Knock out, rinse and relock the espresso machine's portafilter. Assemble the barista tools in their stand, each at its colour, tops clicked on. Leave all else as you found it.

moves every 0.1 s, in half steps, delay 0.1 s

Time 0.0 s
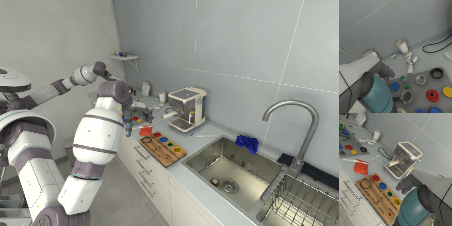C527 R457603412501600500552500586119t521486652i530630654m506630655e415626311 L386610566500600500448500414119t522514652i530370654m506370654e265591566

hold
R500494500e506506508 L500492500e507514498
R500480500e514508522 L501476498e520530496
R500462500e520502533 L501458498e529532491
R500448500501500498500e522488535 L500444500503500499500e532522486
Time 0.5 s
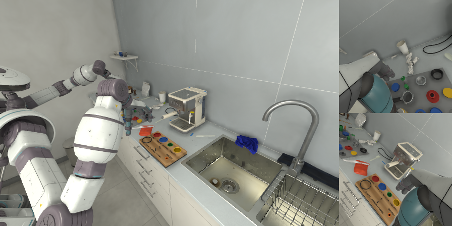C527 R457600412501600500552500586119t521486652i530630654m506630655e416627313 L386606566500600500448500414119t522514652i530370654m506370654e267594565

R497440501e520478533 L500438500e532510481
R498444499500500500500e516472527 L499444497e528500480
R500452500e510470520 L499452497e522492480
R499456502e508470520 L500458500e522494478
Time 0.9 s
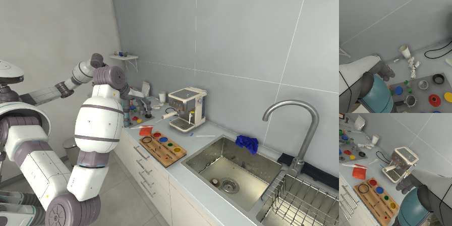C527 R457589411502600501552499586119t521486652i530630654m506630655e420623320 L386594566501600501448501414119t522514652i530370654m506370654e273596562

R501464503e508476520 L502468501499500502500e524502473
R501478504e502486520 L501486503e521514469
R502496505497498501500e500500517 L501506503499500502500e519528477
R501504503 L501510503e513524488
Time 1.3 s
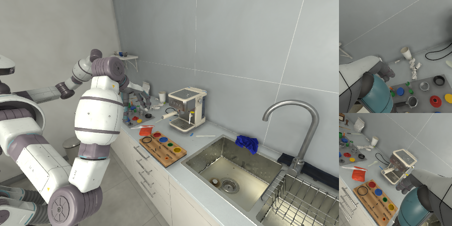C527 R457582412501600500552499585119t521486652i530630654m506630655e422618324 L386588566500600500448500414119t522514652i530370654m506370654e277596556

hold
hold
L499492497500500500500
L499500497 B500499499
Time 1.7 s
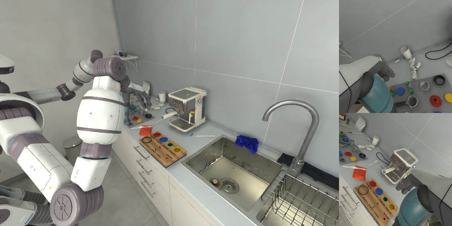C527 R457583412501600499551500586119t521486652i530630654m506630655e422618325 L386589567500600500448500414119t522514652i530370654m506370654e279600555

B501496495
B503490487
B505483478
B506476471
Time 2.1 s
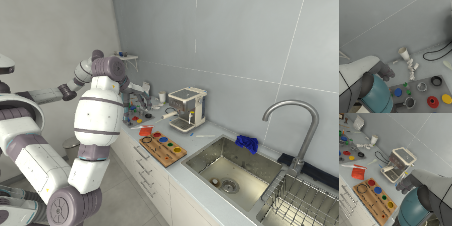C527 R459582408501600499553500585119t521486652i530630654m506630655e422618322 L392590564500600499447500415119t522514652i530370654m506370654e282600554

B507471465
B508467460
B508464456
B509463454
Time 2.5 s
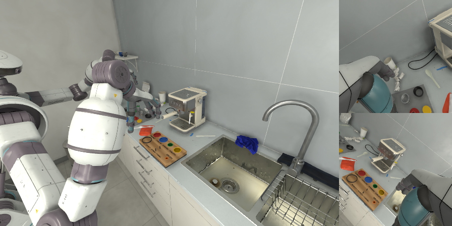C527 R471583384501600499562500579119t521486652i530630654m506630655e425618305 L420590546500600500438500422119t522514652i530370654m506370654e308600549

B509463453
B509464455
B508466458
B507470463
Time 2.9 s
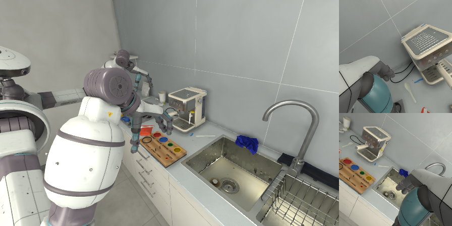C527 R482583354501600499571500570119t521486652i530630654m506630655e425619281 L452590521499600500428499430119t522514652i530370654m506370654e341600539

B506475468
B505481476
B503487484
B501494492
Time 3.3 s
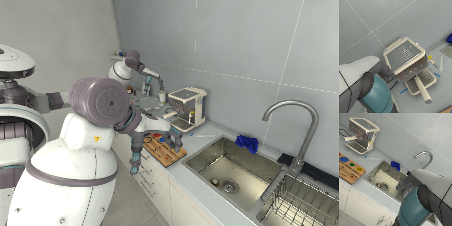C527 R486583333501600499577500564119t521486652i530630654m506630655e424619264 L471590502499600500423500436119t522514652i530370654m506370654e364600529

R496496505
hold
L497498503
hold
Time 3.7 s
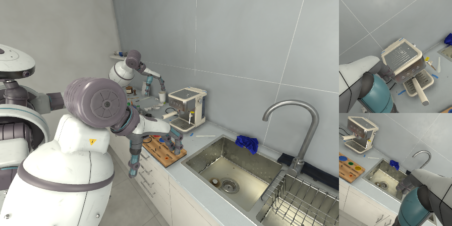C527 R486583332501600499578500563119t521486652i530630654m506630655e423618262 L472589501500600500422500437119t522514652i530370654m506370654e367600527

hold
hold
hold
hold
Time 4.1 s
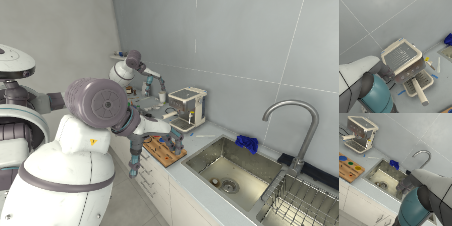C527 R486583332501600499578500563119t521486652i530630654m506630655e423618262 L473590501500600500422500437119t522514652i530370654m506370654e367600527

hold
hold
Li501500500m501500500
Li503500500m502500500
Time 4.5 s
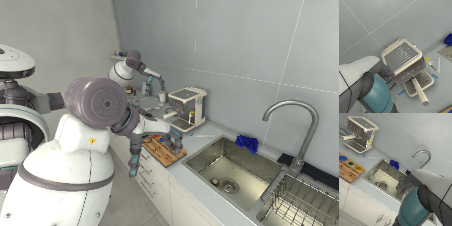C527 R486583332501600499578500563119t521486652i530630654m506630655e423618262 L472589501500600500422500437119t522514652i530370654m506370654e367600527

Li503500500m503500500
hold
hold
Li501500500
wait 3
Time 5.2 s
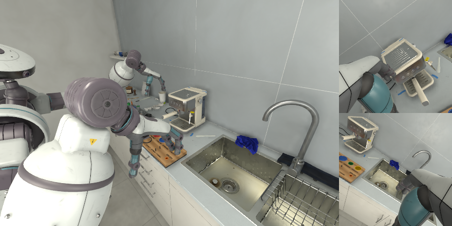C527 R486583332501600499578500563119t521486652i530630654m506630655e423618262 L472589501500600500422500437119t522514652i534371654m509370654e367600527

Ri501500500m501500500
Ri503500500m502500500
Rm503500500
Ri503501500
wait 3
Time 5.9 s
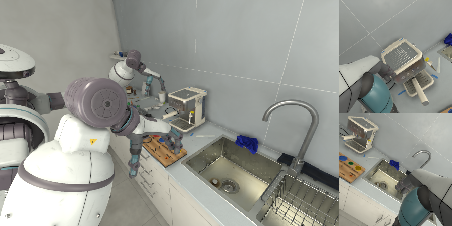C527 R486583332501600499578500563119t521486652i534630653m509630655e423618262 L472589501500600500422500437119t522514652i534371654m509370654e367600527

R501500545509482486500t500501500i500496501m500499500e486500491 L494510506508508496500t500499500i500504501m500501500e476492521
R501502589519464475500t500504501i500493501m500496500e485512495 L487518514517518493500t500496501i500507501m500505500e452488540
R498504614523456466500t500507501i500491501m500492500e490528505 L480524521522522493500t500493501i500510501m500508500e442496543
R498506616520456460500t500509501i500490500m500490500 L480524521520522492500t500491501i500510500m500510500
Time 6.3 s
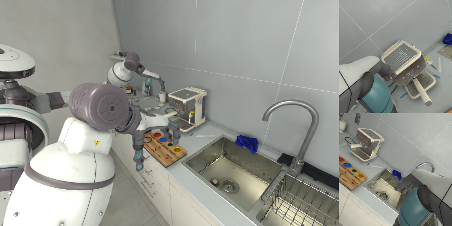C527 R487583343511599507566487574117t521489652i534624655m509628654e422619261 L471592503503600508418507444116t522511652i534377655m509373654e363598531

R501510613518458455500t500511501i500490500m500489500 L483524519520522492500t500489501i500510500m500510500
R504516611515462452500t500511500i500490500m500489500 L485524518520522492500t500489500i500510500m500511500
R502520609511466449500t500511500i500490500m500489500 L483524517519522494500t499489500i500510500m500511500
R499522606508470446500t500510500i500489500m500489500 L483524519521522495500t500490500i500511500m500511500
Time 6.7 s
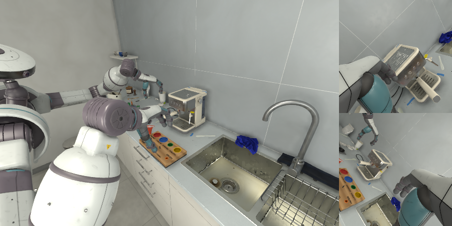C527 R488585367537590523535464586090t522502653i534611655m509614654e421626264 L468597507510597521411518459089t522498654i534390655m509386654e353601537

R497526601506472445500t500510500i500489500m500489500 L482526521521524495500t500490500i500511500m500511500e451532519
R498528597503474442500t500511500i500489500m500489500 L484526522519524494500t500490500i500511500m500511500e450534516
R499532593501476441500t500510500i500489500m500489500e484540516 L486524523519522494500t500490500i500511500m500511500
R501534589502478439500t500509500i500489500m500489500e483538517 L486524521519522494500t500490500i500511500m500511500
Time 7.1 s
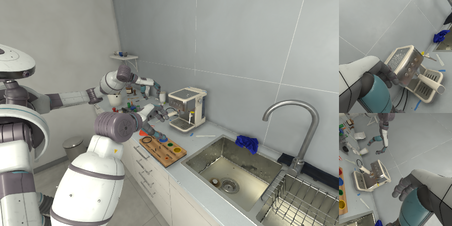C527 R489589387563570534502455589063t522515653i534597655m509600655e420635268 L465601512518593533406527478063t521485653i534404655m509400654e343607541

R499536587500480439500t500509500i500494500m500489500 L486526521518524496500t500491500i500506500m500511500
R501538583498482438500t500509500i500494500m500495500 L488526523518526496500t500491500i500505500m500505500
R501536581498484438500t500508500m500495500 L489522526518526496500t500496500m500505500
R502540579498484440500t500508499i499493499m500495499 L489526526518526498500t500496500
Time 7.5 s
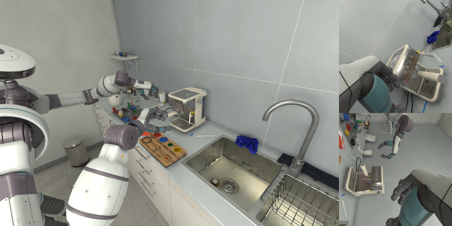C527 R491595405581540543472462588042t522526654i534588655m509589655e417641271 L463606517528587541405532498042t521474654i534413655m509411654e331610545

R503542575496484439500t500499500i500499500m500499500 L489526526516524497500t500500499m500501500
R505544572496484439500t500501500m500499500 L491522526514526496500t500492499i500504499m500503499
R505544570496484439500 L493524527514528496500t500499500i500500499m500501500
R505544570496484439500t500501500 L494522530512528496500t500497500i500501500m500502500
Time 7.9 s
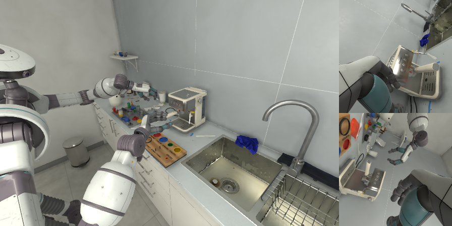C527 R492602420585506552450481585037t522529653i534586655m509586654e419642272 L461611522537581545407532519035t522470653i534416654m509414654e320612548

R507546570496484439500 L497524533510528495500t500501500i500498500m500499500
R508546568494484439500 L499522534508530496500
R510544563493486442500 L501522532506528496500i500499500
R509542558494486445500e562458534 L504518531502528494500
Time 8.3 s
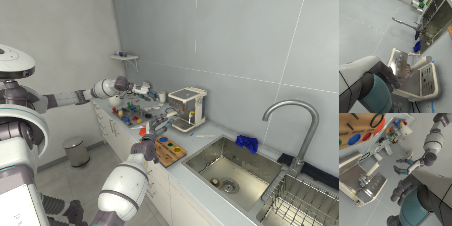C527 R493609435575473561439508579036t522530653i534586655m509586654e430629273 L461615528549576543414533540035t522470653i534414654m509414654e310611551

R507544558493484447500e554482544 L506518532498526493500e467480510
R509544560492482444500e547498553 L509512535494526492500e476478509
R511544561491480446500e547502559 L515510537488526492500
R512544562491480446500e548500561 L519510536484524490500
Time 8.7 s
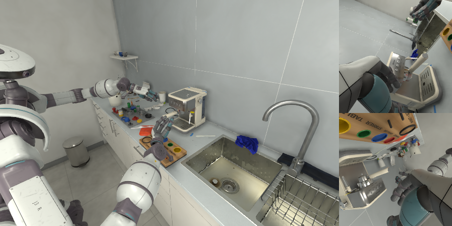C527 R494617447553451569440535571036t522530653i534586655m509586654e441625282 L463618534559574532425537554036t521470653i534414654m509414654e303608552

R512544563489478445500e549496566 L522510535480520491500
R514544564488478443500e550496570 L525506532478516490500
R514544564487476445500e548494576 L526500530474512489500
R514548564487476447500e546494580 L527504524472508490500
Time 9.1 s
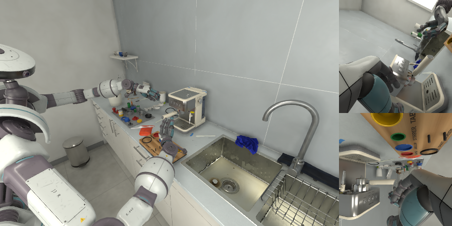C527 R496625460520441578449562560036t522530653i534586655m509586654e451626296 L468619540567573513435550557036t521470653i534414654m509414654e304609552

R516542565485474446500 L528498523470502489500
R513546566482472447500 L529500519471500492500
R515546567482472449500 L529498519470496494500
R514544569482472449500 L529494519470494494500
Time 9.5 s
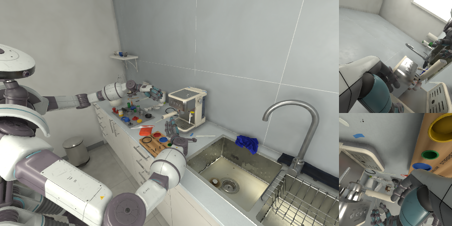C527 R497636473483449584467584544036t522530653i534586655m509586654e460625313 L474619544572570496439564547036t521470653i534414654m509414654e311619548

R505538563485478459500 L528496516472492496500
R492528552491488478500 L527494514472490496500e522508493
R484518541 L528492512471488498500
R484512528 L528492512473488499500
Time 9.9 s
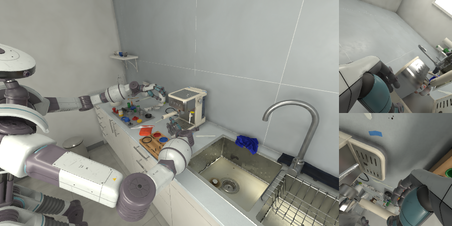C527 R497644485461463584482593533036t522530653i534586655m509586654e466623330 L480618547573566486439574528036t521470653i534414654m509414654e316623545

R490506518 L523494508479490499500
hold
L502500501496498499500
hold
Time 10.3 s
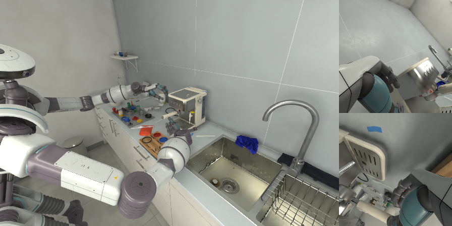C527 R495645488462463584482593533036t522530653i534586655m509586654e466625333 L484617549574564482438577516036t521470653i534414654m509414654e320623544

L500498500500500500500
Re506486500 L500500500
R499500502e515466501
Re519454500
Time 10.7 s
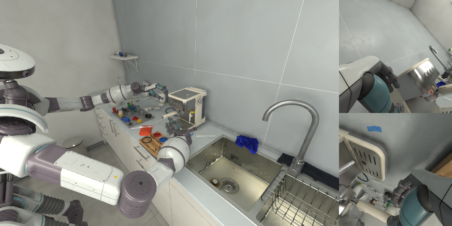C527 R495645488462463584482593533036t522530653i534586655m509586654e466624333 L483617548575564482438577515036t521470653i534414654m509414654e320624544

Re518452502
R501500498e516452501
Re515450505
Re514452507
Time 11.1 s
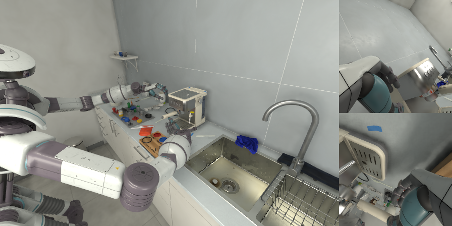C527 R495645489462462584482593533036t522530653i534586655m509586654e470615333 L483617549575564482438577515036t521470653i534414654m509414654e319624544

Re514452509
Re514454509
R502498501e513452511
Re512452513
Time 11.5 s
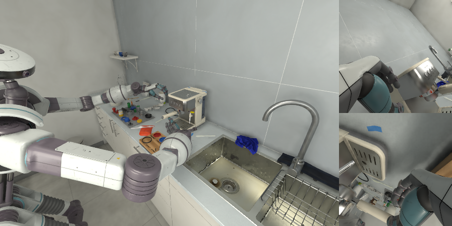C527 R495645489462462584482593533036t522530653i534586655m509586654e473605335 L483617549575564482438577515036t521470653i534414654m509414654e319624544

Re510452514
Re509454516
R501500498
Re502482505
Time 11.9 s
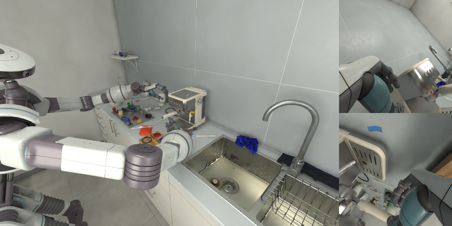C527 R495645489462462584482593533036t522530653i534586655m509586654e475596338 L483617549575564482438577515036t521470653i534414654m509414654e319624544

hold
hold
hold
R496498511 L517504483
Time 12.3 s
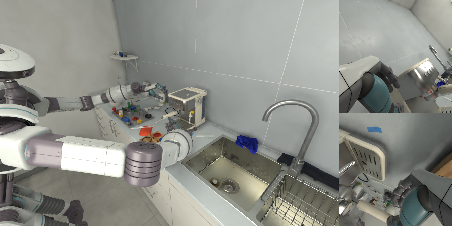C527 R495645488462462584482593533036t522530653i534586655m509586654e475594338 L483617549575564482438577515036t521470653i534414654m509414654e319624544

R493496519 L535506466
R488498521 L539508461
R491500514 L529506472
R488500511 L517502483
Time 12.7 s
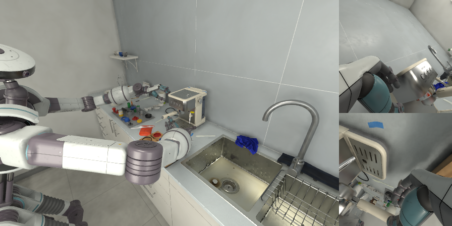C527 R493645492462462584482593533036t522530653i534586655m509586654e476594340 L489618543574564482438577515036t521470653i534414654m509414654e324624543

R488498511 L508500490
R485500514 L501500496
R486500516 L501502498
R485502518
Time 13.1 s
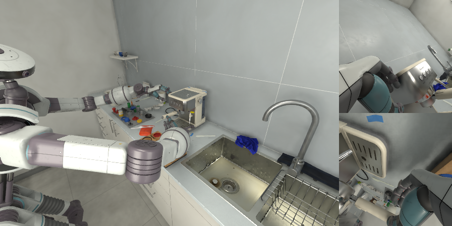C527 R491644494462462584482593533036t522529653i534586655m509586654e476594342 L491618541575564482438577515036t521470653i534414654m509414654e326624542

R485500520
R482500521
R481500525t499502500
R483500526
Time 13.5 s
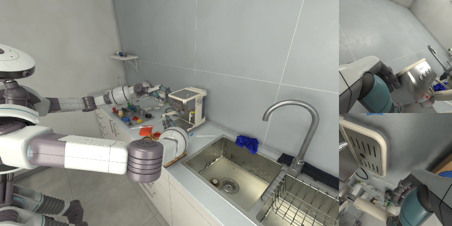C527 R489645497462462584482592533038t522528653i534586655m509586654e476595343 L491618541575564482438577515035t521470653i533415654m509414654e326624542

R483498526t498503500 Li501498501
R484498526e503492522
R484500526 Li501498501
R487500525t499503499
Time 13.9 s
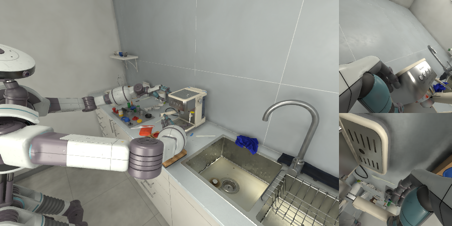C527 R486644502462462584482592533036t521529654i534586655m509586654e476596347 L491618541575564482438577515036t521470653i534415655m509414654e326624542

R488500523t500502499 Li500498500
R490500524 Li500498500
R493500521
R512498502498504499500t500501500 Li500497500
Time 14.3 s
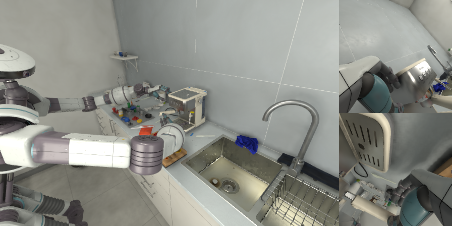C527 R483645507462462584482593533035t521531653i534586655m509586654e476596351 L491618541575564482438577515036t521470653i534414655m509414654e326624542

R529496483494508498500
R543490479491518497500t500499501
R546484489487528495500
R544482496485534495500
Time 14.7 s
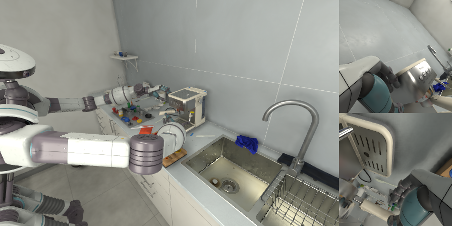C527 R490643505469467589486594530035t521531653i534586655m509586654e476593349 L491618541575564482438577515036t521470653i533414654m509414654e326624542

R544480501483534494500 Li501498501
R539482505484530497500
R530482512488524498500
R518490521492516497500
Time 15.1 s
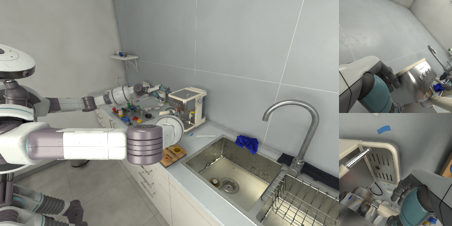C527 R499640505489477597494597523035t521530654i534586655m509586654e477582347 L491618541575564482438577515036t521470653i533414655m509414654e326624542

R509490529496508499500
R501492534
R499492534
R498496523
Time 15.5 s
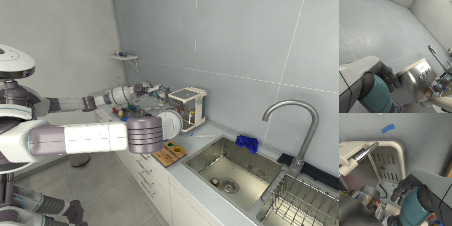C527 R501638511493479598496598521035t521530654i534586655m509586654e477576353 L491618541575564482438577515036t521470653i534414655m509414654e326624542

hold
Li501499500
hold
hold
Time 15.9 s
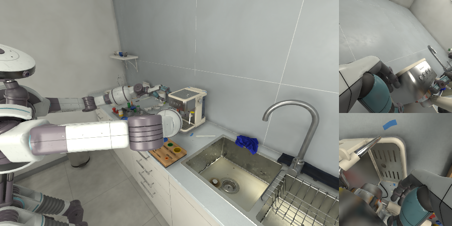C527 R501638513493479598496598521035t521530654i534586655m509586654e477576355 L491618541575564482438577515036t521470653i534414655m509414654e326624542

hold
R498498499500502500500t501505500i500496500m500497500
Rt501506500i500494500m500495500
R499498497503502499500t500506500i500494500
R501500498t500506500i500494500m500495500 Li500498500
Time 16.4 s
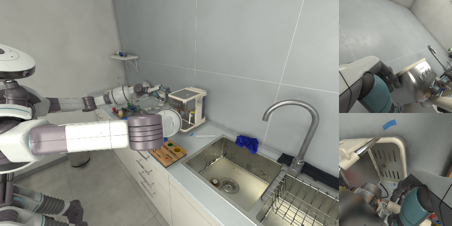C527 R500638513494479598497598521027t522535654i534582655m509582654e477575355 L491618541575564482438577515036t521470653i534414655m509414654e326624542

Rt500505500i500494500m501500500
Rt500505500i500498500m500501500
Rt501509497i499494498m500496498
Rt502526491i498485495m499487495
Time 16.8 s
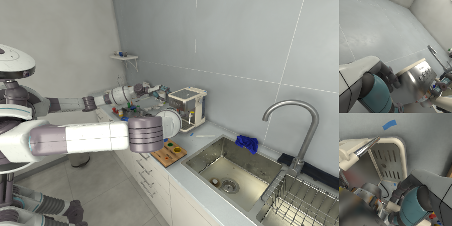C527 R500638513495478597497598522022t521539654i534580656m509582655e477577354 L491618541575564482438577515036t521470653i534414654m509414654e326624542

Rt505540481i496477491m499479491
Rt506543479i496475490m499479491
R499500502500502500500t506543479i496474490m499478491
R498500506500508500500m498479491
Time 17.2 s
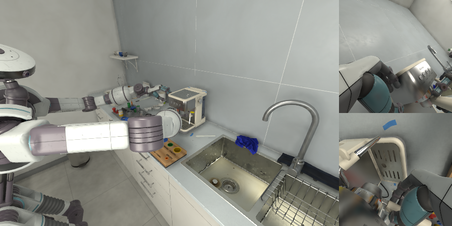C527 R500638513495479598497598521017t521541653i534578655m510579654e477576355 L491618541575564482438577515036t521470653i534414654m509414654e326624542

R495498509500516500500 Li500497501
R494498513500520500500
R493500514502520501500
R495502515502520501500
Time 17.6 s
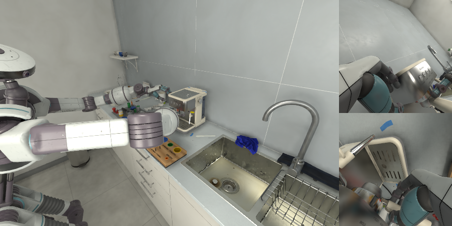C527 R500637515505479598499598521017t522541653i534578655m509579654e477574356 L491618541575564482438577515036t521470653i533414655m509414654e326624542

R495502513502520501500
R495500515500520500500e499506515
R497500514500522500500e500510519
R497500516500522500500e498508523
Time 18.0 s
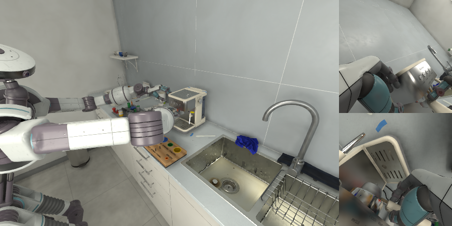C527 R500638518519479596502598521017t522542653i534579655m508579654e477575360 L491618541575564482438577515036t521470653i533414655m509414654e326624542

R497498514503520499500e498506523
R499502510501512498500e499508516
R499512504500506500500e499514508 L495500502e493488508
R499518502e501520504 L466488520501498503500e466476520
